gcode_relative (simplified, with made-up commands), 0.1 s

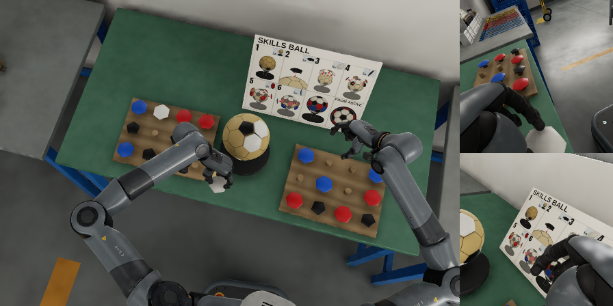R 614 -199 1052, -15 39 -91, 93 37 0, 40, tips 17 7 124, 27 85 125, 6 44 75, -13 40 67. L 483 154 917, -28 4 -96, 2 100 4, 20, tips 16 -22 123, 26 -72 125, 6 -45 65, -14 -43 58. Base. Camera 103 66 2334, 32 4 -95, 13 -99 0

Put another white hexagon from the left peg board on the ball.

T1 G91 G1 X0.0 Y0.0 Z0.0 A0.0 B0.0 C0.0 S40.4
T2 G91 G1 X2.7 Y-2.1 Z12.9 A-0.2 B-0.8 C-1.9 S4.7
T2 M100 (thumb) -0.2 1.4 0.2
